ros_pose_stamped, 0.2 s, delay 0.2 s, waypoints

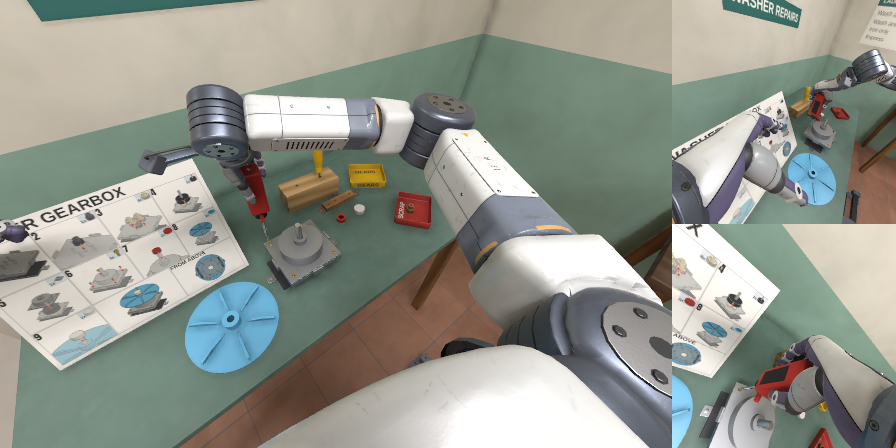R 570 -67 244, -1 -14 -99, 100 -3 -1, 36, tips 16 21 125, 21 72 126, 4 72 126, -12 71 122, -28 68 109. L 479 278 328, -32 -66 -68, -87 49 -7, 96, tips 15 12 123, 21 -104 125, 4 -106 125, -13 -107 122, -28 -104 102. Base. Head -28 48. Camera 120 -37 598, 59 -31 -74, -47 -88 0
right_pose: {position: {x: 0.5701, y: -0.0675, z: 0.2438}, orientation: {x: 0.715, y: 0.695, z: -0.055, w: 0.046}}
right_gripper: {position: 0.0360}
right_thumb: {thumb_x: 0.0162, thumb_y: 0.0207, thumb_z: 0.1245}
right_index: {index_x: 0.0214, index_y: 0.0716, index_z: 0.1257}
right_middle: {middle_x: 0.0045, middle_y: 0.0718, middle_z: 0.1257}
right_ring: {ring_x: -0.0121, ring_y: 0.0712, ring_z: 0.1218}
right_little: {little_x: -0.0277, little_y: 0.0684, little_z: 0.1094}
left_pose: {position: {x: 0.4790, y: 0.2783, z: 0.3278}, orientation: {x: 0.449, y: -0.798, z: 0.230, w: 0.331}}
left_gripper: {position: 0.0960}
left_thumb: {thumb_x: 0.0151, thumb_y: 0.0122, thumb_z: 0.1230}
left_index: {index_x: 0.0209, index_y: -0.1044, index_z: 0.1247}
left_middle: {middle_x: 0.0040, middle_y: -0.1062, middle_z: 0.1253}
left_ring: {ring_x: -0.0126, ring_y: -0.1069, ring_z: 0.1216}
left_little: {little_x: -0.0282, little_y: -0.1044, little_z: 0.1022}
base: {forward: 0.0000, left: 0.0000, turn_left: 0.000}
head: {pan: -0.489, tilt: 0.840}

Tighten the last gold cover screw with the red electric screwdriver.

right_pose: {position: {x: 0.5710, y: -0.0702, z: 0.2378}, orientation: {x: 0.712, y: 0.698, z: -0.056, w: 0.046}}
right_gripper: {position: 0.0200}
right_thumb: {thumb_x: 0.0153, thumb_y: 0.0537, thumb_z: 0.1135}
right_index: {index_x: 0.0204, index_y: 0.0525, index_z: 0.1200}
right_middle: {middle_x: 0.0047, middle_y: 0.0644, middle_z: 0.1231}
right_ring: {ring_x: -0.0124, ring_y: 0.0657, ring_z: 0.1204}
right_little: {little_x: -0.0275, little_y: 0.0691, little_z: 0.1094}
left_pose: {position: {x: 0.4793, y: 0.2795, z: 0.3285}, orientation: {x: 0.449, y: -0.795, z: 0.233, w: 0.335}}
left_thumb: {thumb_x: 0.0152, thumb_y: 0.0122, thumb_z: 0.1233}
left_index: {index_x: 0.0210, index_y: -0.1058, index_z: 0.1242}
base: {forward: -0.0001, left: -0.0001, turn_left: 0.001}
head: {pan: -0.487, tilt: 0.840}
